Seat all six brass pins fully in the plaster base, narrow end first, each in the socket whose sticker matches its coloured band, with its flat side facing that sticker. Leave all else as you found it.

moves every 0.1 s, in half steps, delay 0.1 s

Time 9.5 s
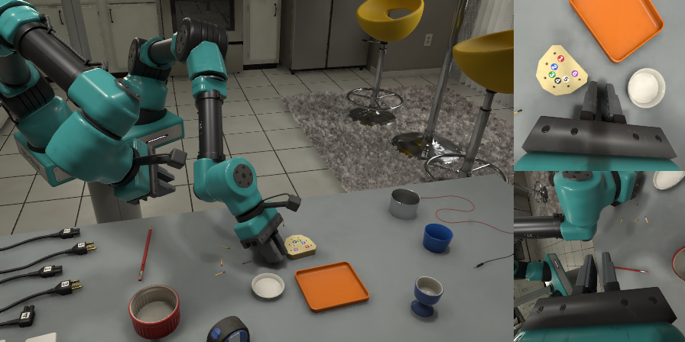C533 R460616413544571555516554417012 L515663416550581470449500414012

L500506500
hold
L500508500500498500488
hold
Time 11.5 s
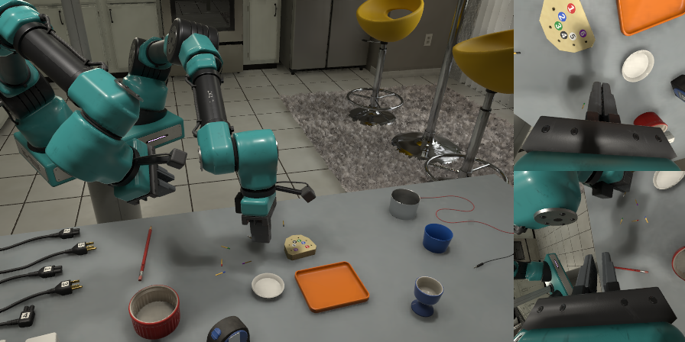C533 R460616413544571555516554417012 L506652419507598483477485404001

R534512517484500484500 L450484511507470566500
R548520524473500471500 L448486512507470566500
R556524531464498462500 L446486516508472564500
R556528531461498460500 L442486514507474561500
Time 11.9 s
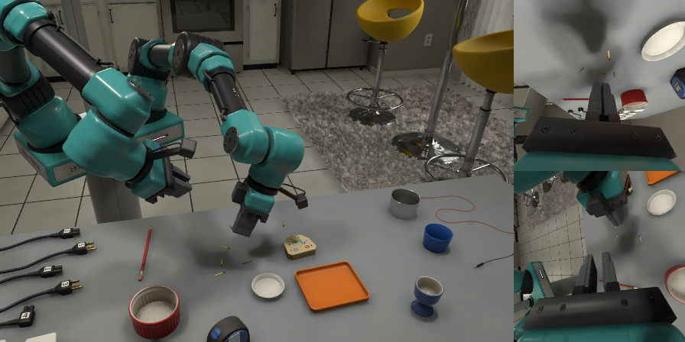C533 R469619417556570544524536410012 L493648421459589483510486401001

R552532529460500462500 L448486512507476554500
R544538524465500464500 L460490510505482537500
R532538516474500472500 L477494508502490522500
R520536509484500484500 L491498504501496510500
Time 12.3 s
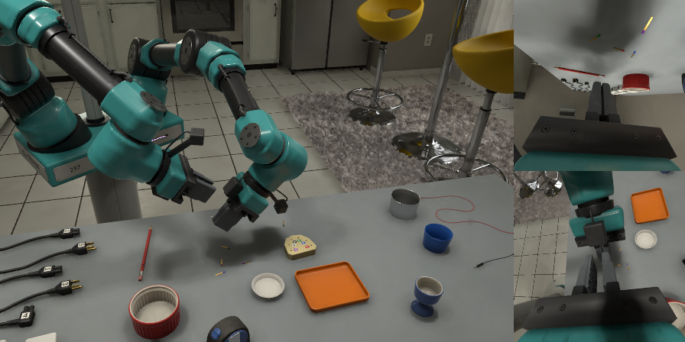C533 R478625422572563527531506405012 L484646423435573478527495404001

R510524503492500493500
R503510502
hold
hold
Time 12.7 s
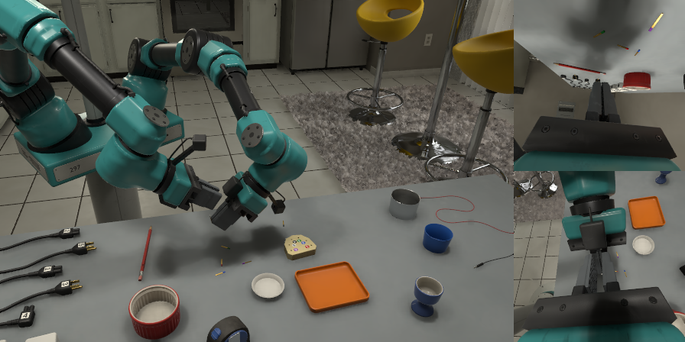C533 R481631424577560522531496405012 L482646424432570478528497404001

hold
R494510499503502499500
R489520499504502500500
R496530500503502499500
R503534502
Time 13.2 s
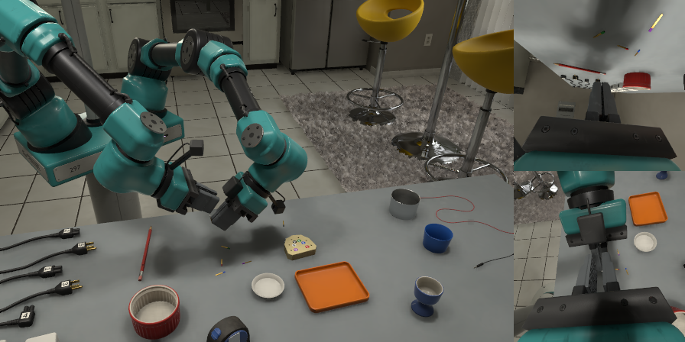C533 R480633424577559523530498405012 L483646424432570478528497404001

R504526500
R503516499
hold
hold
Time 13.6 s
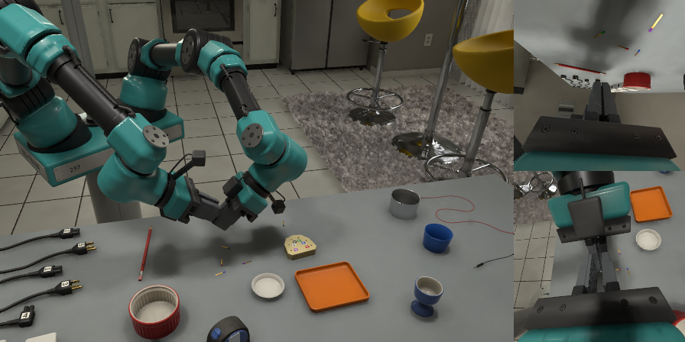C533 R481638424578559522529498404012 L483646424433570478528497404001

R498500499500500500488
R500500500
hold
hold
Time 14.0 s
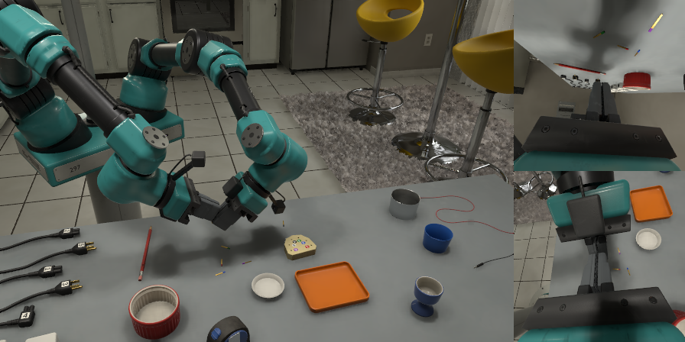C533 R480639424578559522529498404002 L483646424433570478528497404001

R500500500
hold
hold
L500500500500500500511
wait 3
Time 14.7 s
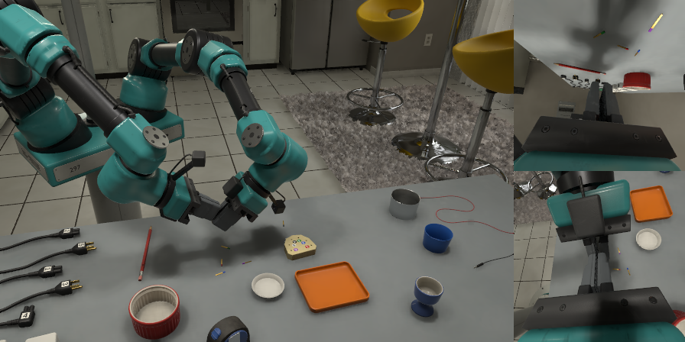C533 R481639424578559522529498404001 L483646424432570478528497404011

L500500500499500506500
L498502499495500518500
L494504499490500535500
L489504496484500553500
